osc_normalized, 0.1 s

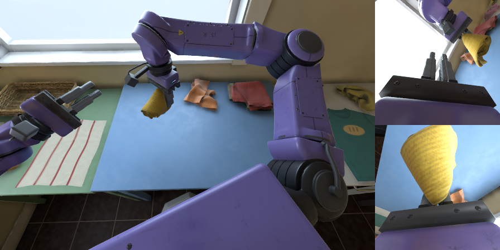R 449 -101 1066, -5 -2 -100, 91 40 -5, 11. L 456 85 1182, 40 -91 7, -38 -24 -89, 14. Base. Head -24 57. Camera 114 -28 1433, 49 -22 -84, -41 -91 0

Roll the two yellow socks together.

[-0.093, -0.014, -0.050, -0.007, 0.020, 0.000, 0.86, 0.000, 0.000, 0.000, 0.000, 0.000, 0.000, 0.71, 0.000, 0.000, 0.000, 0.000, 0.000]
